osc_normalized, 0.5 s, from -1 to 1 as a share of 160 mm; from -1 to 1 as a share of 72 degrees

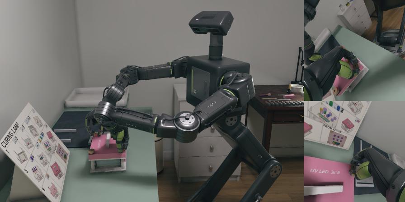R 582 -109 106, 0 1 -100, 80 -60 0, 18, tips 15 30 124, 23 62 125, 7 63 125, -10 42 56, -22 42 51. L 511 84 104, 0 -1 -100, 61 80 -1, 17, tips 16 -30 124, 24 -61 125, 6 -62 125, -10 -42 57, -22 -41 51. Base. Camera 782 1142 661, -34 -89 -31, -93 36 -2

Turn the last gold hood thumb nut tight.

[-0.004, 0.004, 0.001, -0.002, -0.001, 0.340, 0.34, -0.002, -0.064, 0.002, 0.006, 0.056, 0.007, 0.001, 0.052, 0.004, 0.004, -0.004, 0.027, 0.003, -0.005, 0.018, -0.006, -0.002, 0.003, 0.006, -0.001, 0.341, 0.31, -0.006, 0.071, 0.007, 0.005, -0.072, 0.006, 0.001, -0.065, 0.008, 0.001, 0.008, 0.048, 0.003, 0.013, 0.030, 0.000, 0.000, 0.000]
